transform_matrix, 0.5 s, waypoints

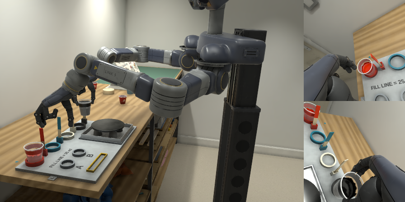R 589 -66 144, -1 0 -100, 94 34 -1, 51, tips 16 11 124, 24 77 126, 7 76 125, -10 42 56, -22 42 51. L 614 274 172, 0 -1 -100, -100 -3 0, 76, tips 15 -1 125, 24 -92 126, 6 -92 126, -10 -41 66, -21 -39 60. Base. Camera 331 1189 538, -4 -96 -29, -100 3 4
right matrix: -0.344 0.939 -0.009 0.589 0.939 0.344 0.002 -0.066 0.004 -0.007 -1.000 0.144; gripper: 0.051; thumb: 0.016 0.011 0.124; index: 0.024 0.077 0.126; middle: 0.007 0.076 0.125; ring: -0.010 0.042 0.056; little: -0.022 0.042 0.051
left matrix: 0.029 -1.000 -0.001 0.614 -1.000 -0.029 -0.009 0.274 0.009 0.002 -1.000 0.172; gripper: 0.076; thumb: 0.015 -0.001 0.125; index: 0.024 -0.092 0.126; middle: 0.006 -0.092 0.126; ring: -0.010 -0.041 0.066; little: -0.021 -0.039 0.060
base: 0.000 0.000 0.000

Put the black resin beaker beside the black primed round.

right matrix: -0.351 0.937 0.000 0.616 0.937 0.351 -0.001 -0.070 -0.001 0.000 -1.000 0.100; gripper: 0.036; thumb: 0.016 0.023 0.123; index: 0.024 0.072 0.125; middle: 0.006 0.070 0.124; little: -0.021 0.041 0.051
left matrix: 0.029 -1.000 -0.001 0.614 -1.000 -0.029 -0.008 0.273 0.008 0.001 -1.000 0.172; index: 0.024 -0.092 0.125; middle: 0.006 -0.093 0.126; ring: -0.010 -0.041 0.065
base: 0.000 0.000 0.001
